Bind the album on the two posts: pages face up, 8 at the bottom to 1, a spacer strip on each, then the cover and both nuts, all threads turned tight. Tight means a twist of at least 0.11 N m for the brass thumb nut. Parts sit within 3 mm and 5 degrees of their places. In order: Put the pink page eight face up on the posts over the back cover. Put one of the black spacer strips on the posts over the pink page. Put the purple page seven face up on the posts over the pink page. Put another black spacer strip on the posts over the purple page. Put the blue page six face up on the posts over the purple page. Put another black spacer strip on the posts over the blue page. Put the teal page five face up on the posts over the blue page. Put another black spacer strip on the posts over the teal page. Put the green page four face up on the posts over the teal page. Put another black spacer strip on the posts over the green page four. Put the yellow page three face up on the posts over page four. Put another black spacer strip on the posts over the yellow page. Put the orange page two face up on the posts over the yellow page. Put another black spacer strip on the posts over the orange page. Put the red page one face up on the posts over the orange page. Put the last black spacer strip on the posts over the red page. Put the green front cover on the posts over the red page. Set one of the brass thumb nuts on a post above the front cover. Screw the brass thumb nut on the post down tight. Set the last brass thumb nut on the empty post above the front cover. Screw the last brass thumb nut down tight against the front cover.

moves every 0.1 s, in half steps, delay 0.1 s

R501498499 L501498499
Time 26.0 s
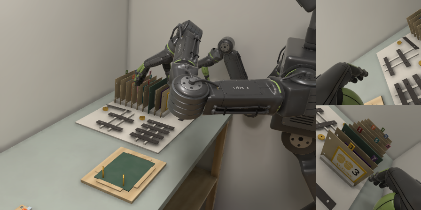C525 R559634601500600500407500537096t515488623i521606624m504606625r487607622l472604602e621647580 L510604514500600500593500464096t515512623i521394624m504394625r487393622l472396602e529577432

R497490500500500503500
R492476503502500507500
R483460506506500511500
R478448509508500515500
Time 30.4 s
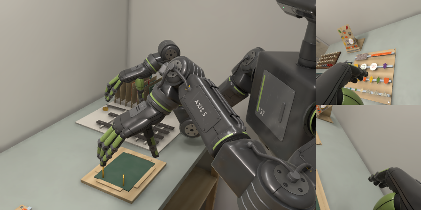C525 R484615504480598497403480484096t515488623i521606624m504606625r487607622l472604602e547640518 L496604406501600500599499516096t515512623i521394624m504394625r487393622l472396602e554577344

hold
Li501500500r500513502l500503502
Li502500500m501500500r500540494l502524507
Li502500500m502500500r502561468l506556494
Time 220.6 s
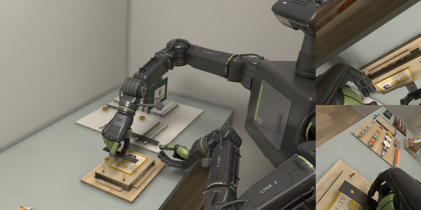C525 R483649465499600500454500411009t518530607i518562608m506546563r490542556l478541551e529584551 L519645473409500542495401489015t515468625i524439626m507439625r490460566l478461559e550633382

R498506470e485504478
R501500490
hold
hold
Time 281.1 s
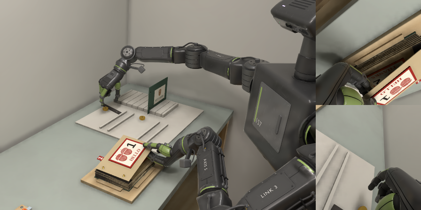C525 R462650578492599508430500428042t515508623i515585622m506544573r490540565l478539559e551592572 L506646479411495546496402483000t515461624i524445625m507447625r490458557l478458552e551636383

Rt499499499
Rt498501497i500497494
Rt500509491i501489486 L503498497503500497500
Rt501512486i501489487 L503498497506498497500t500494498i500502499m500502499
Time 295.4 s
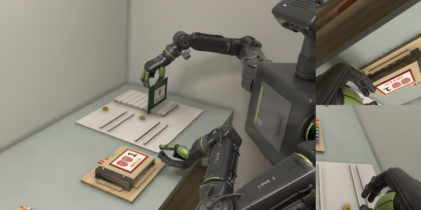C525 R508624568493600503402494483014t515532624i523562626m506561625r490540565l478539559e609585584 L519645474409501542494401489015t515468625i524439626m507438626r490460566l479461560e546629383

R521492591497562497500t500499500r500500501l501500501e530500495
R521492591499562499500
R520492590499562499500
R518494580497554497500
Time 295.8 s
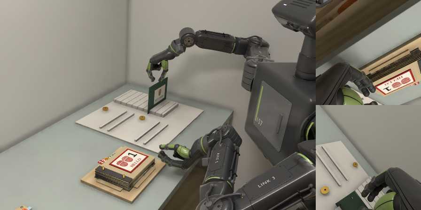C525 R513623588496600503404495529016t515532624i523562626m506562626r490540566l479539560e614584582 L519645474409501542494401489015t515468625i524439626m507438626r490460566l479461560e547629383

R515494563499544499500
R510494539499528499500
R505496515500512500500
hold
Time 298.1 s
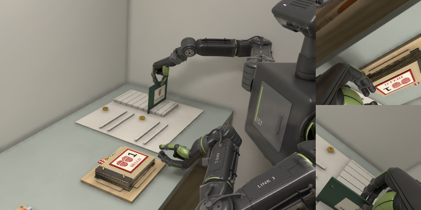C525 R515633597492600505414490549002t515538624i524555625m506554625r490540567l479539560e617584582 L519645474409501542494401489015t515468625i524439626m507438626r490460566l479461560e547629383

R500494497t500504499i500499499m500499499r500500499l500500499
R500476497t501511496i499497498m500497497r500500497l500500497
R497456492t502517493i498494497m500494496l501500497
R483444468i498493497r500500497
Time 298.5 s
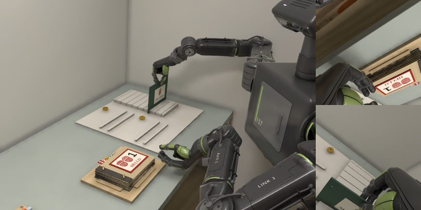C525 R515630597492600505414490549000t515540624i524554625m506554625r490540565l478539558e617584582 L519645474409501542494401489015t515468625i524439626m507438626r490460566l479461560e547629383

R467444439i498491497m499492496r500500497l501501497
R452452417r500500497
R444462404r500500497l500500498
R443466397r500500497l500500498
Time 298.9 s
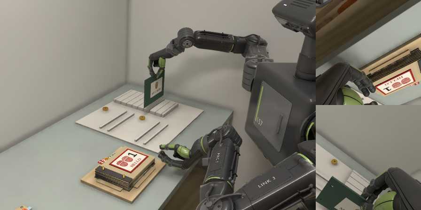C525 R507619584491599505414490549000t516540624i524553625m506553625r490540561l479540555e605583584 L520645474409501542494401489015t515468625i524439626m507438626r490460566l479461560e547629383

R444466399 L500500500500502503500t500502500i500498500m500499500
R446466400r500501497l500501498 L503500508496508513500
R450466404497500500500 L505500518492516526500
R470474420479500496500 L507500528488524536500
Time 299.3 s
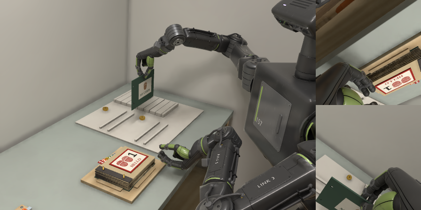C525 R495612562492600505414490549000t515540624i524553625m506553625r490540558l479540553e583585584 L520645475411496546500400491017t515470625i524437626m507437626r490460566l479461560e546628383

R495486441457500493500t501515494r499501499l500501499 L505500535487530543500
R517496467447502492500 L507500539486534547500
R531502482442502492500 L507500539486534550500
R534506488442502492500r500502499e553500508 L506500538486532547500
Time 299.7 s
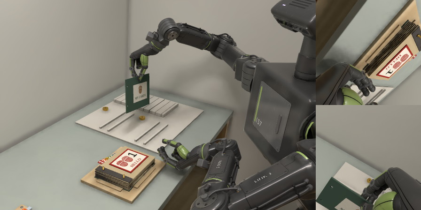C525 R494610550497597474414510550000t515540624i524553625m506553625r490541557l478542552e584584584 L521645484429474566532405497018t515470625i524437626m507437626r490460566l479461560e544625385

R532508486442502492500e551506507 L506500538486532547500
R529508483440502491500 L503500538485534549500e501502501
R531508485442502489500 L501498540485534549500e511518494
R532510483446500491500 L501496540486532547500e506512503
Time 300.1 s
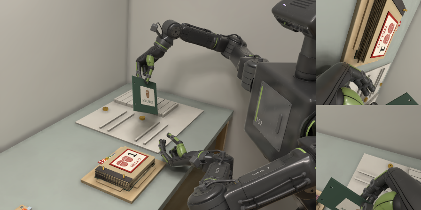C525 R501612545502576435416537540000t515540624i524553625m506553625r490543556l478542551e594585585 L523645494460462583563422495018t515470625i524437626m507437626r490460566l479461560e544625385

R529508483447500492500 L502492545487530543500e494494519
R524506486456502494500 L499486551491520527500
R517504491469502495500 L495480550496508513500
R511502494484500496500 L497484530
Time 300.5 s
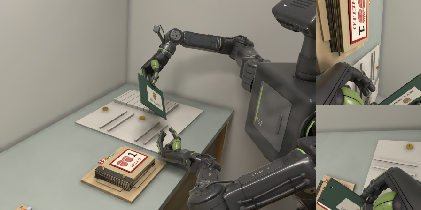C525 R506613542505549413419553525000t515540624i524553625m506553625r490543556l478542551e601586585 L523643505486461591579440487018t515470625i524437626m507437626r490460566l479461560e542623391

hold
hold
R501496496500500500500
hold
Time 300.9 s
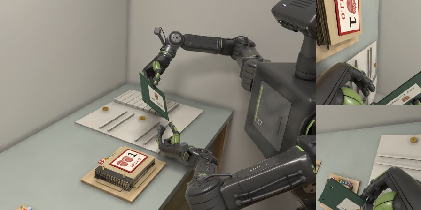C525 R507613541506545411420555523000t515540624i524553625m506553625r490543556l478542551e601586585 L523642507486461591580441487018t515470625i524437626m507437626r490460566l479461560e542623392

hold
R503498500
hold
R504498498t502515494m500494497
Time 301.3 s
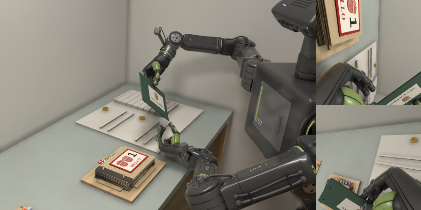C525 R507613541506545411420555522000t515540624i524553625m506553625r490543556l478542551e601586585 L523642507486462591580441487018t515470625i524437626m507437626r490460566l479461560e542623392

hold
hold
hold
L504498523507500498500e512524522
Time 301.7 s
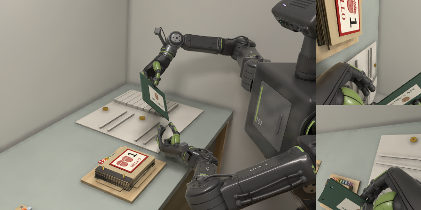C525 R507614541506545411420555523000t515540624i524553625m506553625r490543556l478542551e601586585 L523642507486461591580441487018t515470625i524437626m507437626r490460566l479461560e542623392

L504496548513500498500e527548542
L501488561511500500500e531552551
L496480560506500500500e530542550
L496478548e524530542
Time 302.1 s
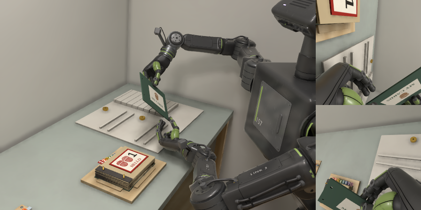C525 R507614542506545411420555523000t515540624i524553625m506553625r490543556l478542551e601586585 L523639519486455588579441483018t515470625i524437626m507437626r490460566l479461560e548633401

L497482533t500493500i500506500m500506500e519522532
L498490517e515516519
L500494506t500494500i500506500m500506500e510512510
Lt500494500i500507500m500506500
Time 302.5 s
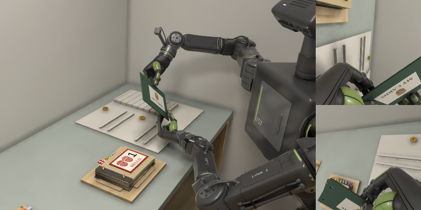C525 R507614541506545411420555523000t515540624i524553625m506553625r490543556l478542551e601586585 L522637525486455588579441483006t515464625i524443626m507443626r490460566l479461560e551637405

Lt500495500i500506500m500506500
Lt500494499i500506499m500505499
Lt500495498i499503498m499502498
Lt501489496i498504498m499504497r500499498l500500498
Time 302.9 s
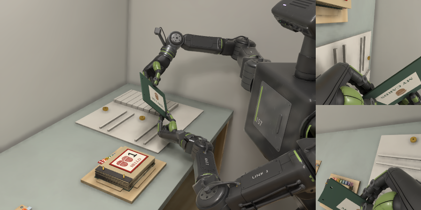C525 R507614541506545411420555523000t515540624i524553625m506553625r490543556l478542551e601586585 L522637525486455588579441483000t515462625i525447626m507447626r490460566l479461560e551637405

Lt502484494i498506497m499506496r500500497l501500497
Li498507497
Li498508497m499507497r500500497l501499497
Rt502511496i498494497m500495498 Lt501486495r500500497
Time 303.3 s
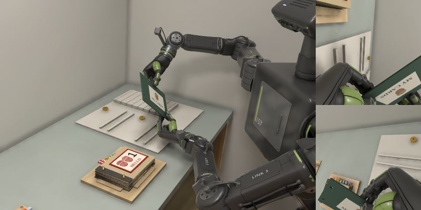C525 R507614541506545411420555522000t515540624i524553625m506553625r490543556l478542551e601586585 L522637525486455588579441483000t515460624i524447625m506447625r491460562l479461556e551637405

R500496500t501504499i499498499m500498499 Lt501487495l500500498
R501494501t500499500i500501500m500501500 Lt501488496i499507498m500506497r500500497l500500498
R500494503t500497500i500503500m500503500 Ll500500498
R500492508t500496500i500505500m500505500 L503498494501498499500t501489496r499499497l500499498
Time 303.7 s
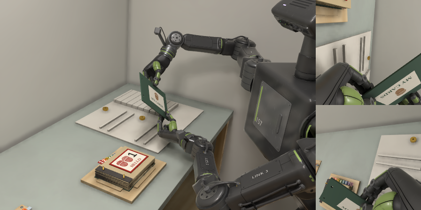C525 R507613542505545411420555523002t515537624i523555625m507554625r490543556l478542551e601586585 L522637525486455588579441483000t515460624i524447626m506447625r491460559l479460553e551637405

R499484527t500488500i500513500m500512500r500498503l500499501 L502502477503496491500i498506498m500505498l500499498e512518487
R492478547504498501500t500494500i500507500m500507500r500497504l501497503 L501504460505492483500e526532472
R465492558519492506500t500485500i500515500m500515500r500498506l501498505 L498498452508486471500t501489496r500499499l500499499e536540473
R438512563534484513500t500485500i500515500m500516500l500499503 L494488454511480459500e532532486
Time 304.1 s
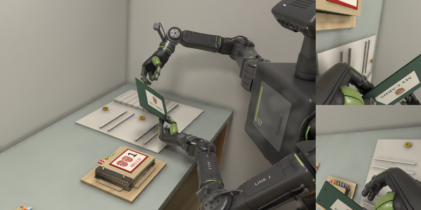C525 R504611551506550414418552524023t515528624i523566625m507566625r490540560l479539554e597586585 L521637518474455585572432485000t515461624i524447626m507447625r490459557l478459552e556643400

R420528559544480514500l500500502 L491484454514476453500
R411538554550480517500r500500502l500500502 L490482455514474450500m499504498r500499499
R411544548552480518500r500500502 L490482455513476451500e499498501
R413542550553478519500r500500502l501500502 L493480455513476451500e493494504
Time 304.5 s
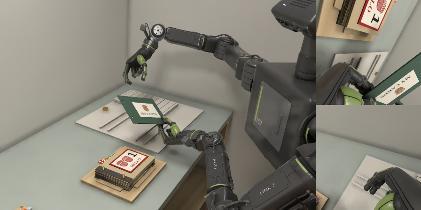C525 R485620565511577437409533525049t515515624i523579625m507579625r490540564l478539557e578586583 L518635508444463574545411489000t515461624i524447626m506447625r490458556l478459551e559645398

R414542548553478519500r500500502l501500502 L491478454515476451500e477480504
R414544548552478518500r500500502 L491476456515476451500r500499500e460460501
R414546548552478518500l500500501 L490476455513476451500e450446500
R417548548552480518500 L489480454513476451500e452442496
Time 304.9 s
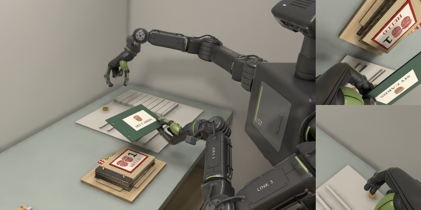C525 R466630577507596472402513518050t515514624i523579625m507579625r490540566l479539559e562587578 L515631497421482559511402484000t515461624i524447626m506447625r490457556l478459551e551638398

R426554544547482517500 L484492450513478457500e461448480
R440562535539484514500 L483504448510480466500e472458468
R468562519523492511500 L483520454506488479500e490480464
R492554506510498507500 L488528466
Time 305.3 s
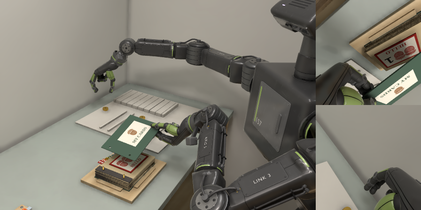C525 R453643586500600498400500509050t515514624i523579625m507579625r490540566l479539559e552590573 L510633486412500547488403477000t515461624i524447626m506448625r490457556l478459551e546630391

R504530501 L495520482
R504508498 L500506494
R501498499500500500500
hold
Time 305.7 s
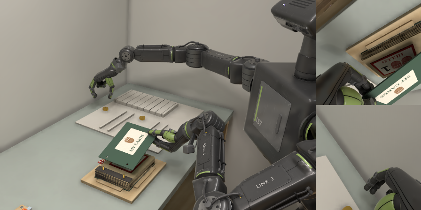C525 R453648586499600499400499509050t515514624i523579625m507579625r490540566l479539559e552592573 L509636484411500547488403477000t515461624i524447626m506448625r490457556l478459551e547631388

hold
hold
hold
R504494498
R504494496
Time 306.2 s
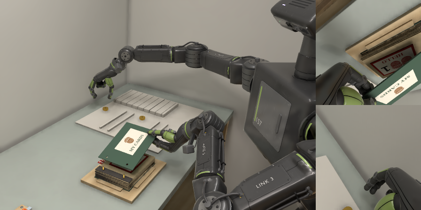C525 R453648586499600499400499509050t515514624i523579625m507579625r490540566l479539559e552592572 L509636484412500547488403477000t515461624i524447626m506448625r490457556l478459551e547631388

R504494496
hold
hold
hold
L498514487496498504500
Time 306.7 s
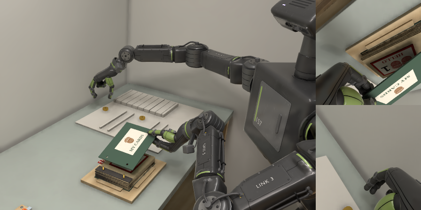C525 R453647586499600499400499509050t515514624i523579625m507579625r490540566l479539559e552592573 L509636484412500547488403477000t515461624i524447626m506448625r490457556l478459551e547631388

L492530479492496509500t500489496m500503498
L492530479492496509500
L495520485493496507500
L498512490
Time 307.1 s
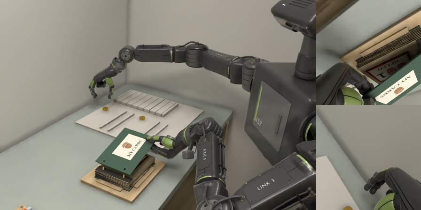C525 R453647586499600499400499509050t515514624i523579625m507579625r490540566l479539559e552592573 L508642481411498545493402482000t515461624i524447626m507447625r490457556l478459551e548632386

hold
L503498497
hold
hold
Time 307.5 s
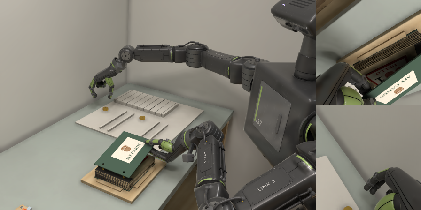C525 R453647586499600499400499509050t515514624i523579625m507579625r490540566l479539559e552592573 L507643480410498544494402483000t515461624i524447626m507447625r490457556l478459551e549632385

hold
L501498499501498501500
L501498499504496501500
L504500498
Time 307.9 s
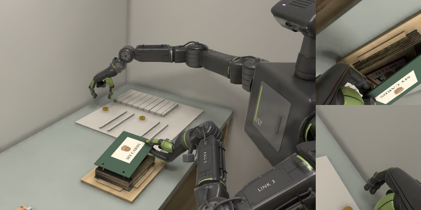C525 R453647586499600499400499509050t515514624i523579625m507579625r490540566l479539559e552592573 L507643480410497542495402481000t515461624i524447626m507447625r490457556l478459551e549633386

L504502498
L501506499
L501506499
L501502496504500498500
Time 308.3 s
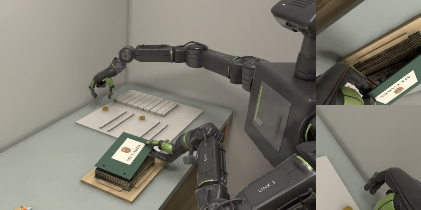C525 R453647586499600499400499509050t515514624i523579625m507579625r490540566l479539559e552592573 L507644480409497542495402481000t515461624i524447626m507447625r490457556l478459551e549634385

L501498496507500498500
L501498496506500497500
L501498499i498507497m499503499
hold
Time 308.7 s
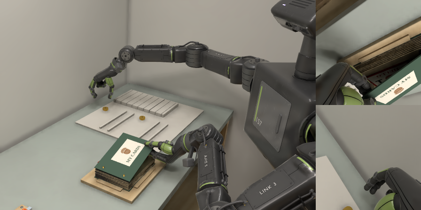C525 R453647586499600499400499509050t515514624i523579625m507579625r490540566l479539559e552592573 L507645480409497542493403478000t515461624i524447626m506447625r490457556l478459551e550634384

hold
R512516490t500505500i500495500m500496500 L503496500t500492497i499505498m500502499
R523536484501500499500 L504496501t500497500i500502500m500501500
R522542488t500505500i500495500m500496500 L506494503498500496500t500501500i500499500m500499500
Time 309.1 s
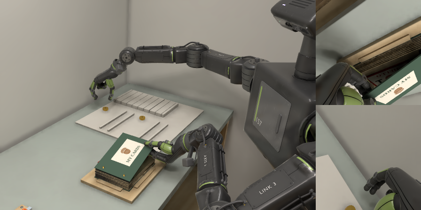C525 R455652584500600500400500509043t515518624i523575625m507576625r490540566l479539559e554592574 L507644480409497542493403478000t515461624i524446626m506447625r490457556l478459551e550634385

R514536491t500504500i500496500m500496500 L506492505494500489500t500503500i500497500m500497500
R507532496t500501500i500499500m499500500 L507492512489500482500t500505499i500494500m500495499
R503528497t500505500i500498500m500498500r500500499l500500499 L511494518486500476500t500507499i500491499m500493499r500502503l500501501
R503516497t500504500i500495500m500496500r500499500l501500500 L519500526485500472500t500504500i500494499m500495500r500503504l500502505e475470548
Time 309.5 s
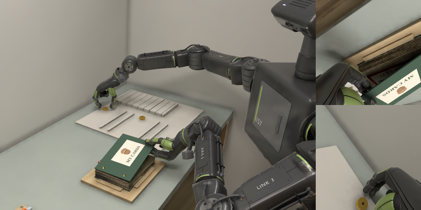C525 R456659584500600500400500509037t515521624i523572625m506574625r490540566l478539559e554595574 L508644483410511542481403484010t515466624i524441626m506442625r490457557l478459552e547631390

R503506497r500500501 L525502532485500472500i500498499r500502507l500501504e471458552
Rt500504500i500495500m500496500r500500501l500500501 L532504530489500479500i500501500l500501503e475458545
Ri500495500m500496500 L535502521494500489500r500500504l501500502e481468532
Rt500504500i500495500m500496500 L537500502499500501500e492486509
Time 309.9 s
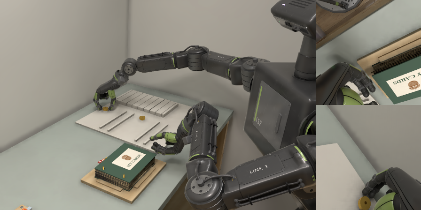C525 R456661584500600500400500509026t515526624i523566625m506568625r490540566l479539560e554595574 L514646489413528540466406493014t515468624i524438625m506439625r490460564l478461556e542623399

Rt500504500i500495500m500496500 L539498482502502513500r500500502l500500502e502506489
Rt500504500i500494500m500496501 L525498455504502525500l500500502e513522460
Rt500499500i500499500m500496501 L511500436504502534500e515522437
Ri500500499m500495500 L503500435504502534500
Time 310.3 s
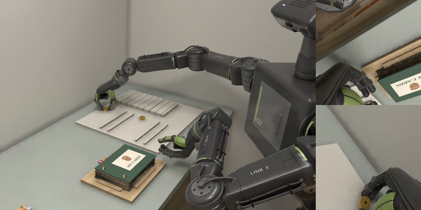C525 R456660584500600500400500509021t515527625i524563626m506563626r490540566l478539560e554595574 L519645481410513542482402491014t515468624i524439625m506439625r490460566l478460558e543626391

Rm500494499 L501500446504502528500l500500501
Rm500494500 L502498469502500515500
Rt500506499i500497500m500499499r500500499l501500499 L504498490500500506500
Rt500509498r500500497l501500497 L503498500
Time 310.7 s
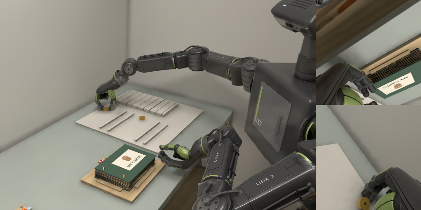C525 R456660583500600500400500508021t515526625i524563625m506559626r490540566l479539560e554595574 L520645473410500543495401489014t515468624i524439625m506439625r490460566l478461559e545626383

hold
R503492497i499497499m500497499r500500497l500500497
R503472497t500507499i499496499m500496499r500500497l500500497
R503450491500498500500r500500497
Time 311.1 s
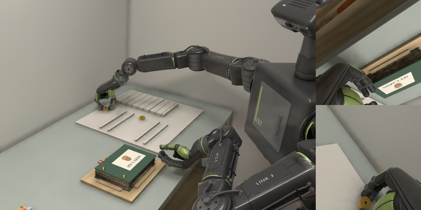C525 R456659583500600500400500508019t515528624i524562626m507561626r490540562l479539556e555595574 L519645474410500543495401490014t515468624i524439625m506439625r490460566l478460559e545626383

R507440463500488500500r500500497l501501498
R515444429500478500500e517478511
R519460400500470500500e519482509
R522476383500464500500t501508498m499496498r500501498l500501499e511492505
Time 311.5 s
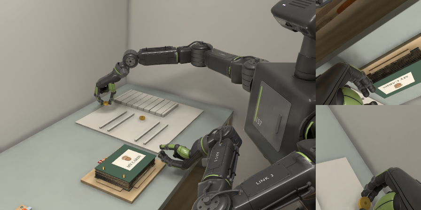C525 R458648570499600500400499494019t515528625i524562626m507561626r490540560l479540554e558590576 L520645474410500543495401489014t515468624i524439625m506439625r490460566l478460559e545626383

R524488377499460499500t501509498i499495499l500501498e504498501
R524486377499460499500t501510497i499495498m500495498
R523486376500462500500m500495498r499501498l500501498
R523486376499462501500t501509498m500496499
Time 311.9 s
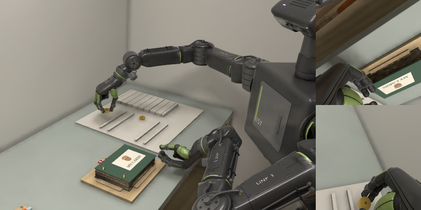C525 R463646544500600500406500465018t515528624i523561625m506561625r490541558l479541552e557590576 L519645474410500543495401490014t515468624i524439625m506439625r490460566l478460559e545626383

R523486376497460500500t500508499i500496499
R523486376499460499500r500501499
R523486376499462499500t500507498m500497498r500501500l500500501e458500475
R523486379497462500500e459500473
